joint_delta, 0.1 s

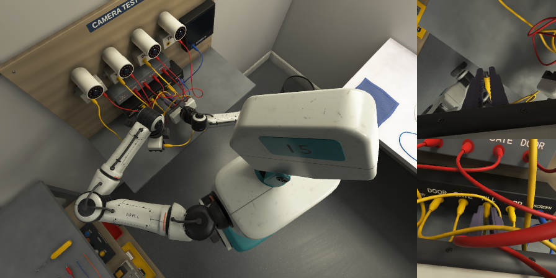R joints 46 1 -70 84 -18 -63 -112, 624 104 83, 91 22 -35, 24 -97 0, 13. L joints 84 54 -76 119 91 -100 -57, 391 222 129, 0 0 -100, 85 -52 0, 13. Torso joints 347. Base. Camera 54 242 1038, 27 -21 -94, -51 -86 4

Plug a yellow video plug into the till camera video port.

R498503499504491502504487 L500500500500500500500487 B500500500
